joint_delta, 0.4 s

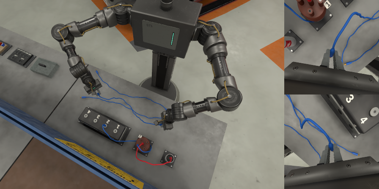R joints 85 53 -107 106 -63 -8 85, 483 -346 149, 7 10 -99, 83 -55 0, 13. L joints 87 30 -112 98 -54 -7 94, 537 177 144, 11 -20 -97, -88 -48 0, 13. Torso joints 857. Base. Camera 799 178 1191, -37 -18 -91, -36 93 -4

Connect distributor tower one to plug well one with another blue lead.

R434505572548664385641487 L475587542559654437498487 T498 B500500500
